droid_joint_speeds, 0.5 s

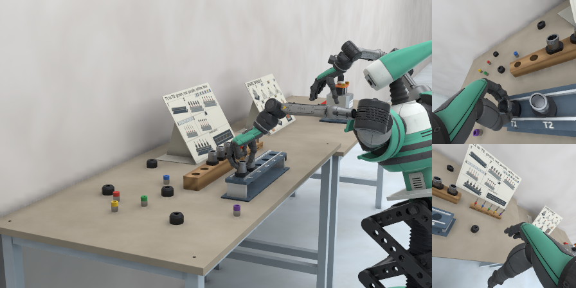R joints 148 22 -81 108 -85 99 -93, 430 32 1056, 0 0 -100, 100 0 0, 96, tips 15 -12 123, 21 106 124, 4 106 125, -13 107 122, -28 104 102. L joints 75 132 -54 123 84 -59 50, 381 564 907, 1 2 -100, -72 -69 -2, 23, tips 15 -27 124, 24 -66 126, 5 -65 125, -10 -43 56, -22 -42 51. Torso joints 104. Base. Camera -954 2040 1473, 68 -69 -24, -71 -70 0

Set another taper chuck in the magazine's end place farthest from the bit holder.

[0.00, 0.00, 0.00, 0.00, 0.00, 0.00, 0.00, 0.00, 0.000, 0.000, 0.000, 0.000, 0.000, 0.000, 0.000, 0.000, 0.000, 0.000, 0.000, 0.000, 0.000, 0.000, 0.000, 0.00, 0.00, -0.01, 0.00, -0.01, 0.01, 0.00, 0.92, 0.000, 0.000, 0.000, 0.000, 0.000, 0.000, 0.000, 0.000, 0.000, 0.000, 0.000, 0.000, 0.000, 0.000, 0.000, 0.000, 0.000, 0.000, 0.000]
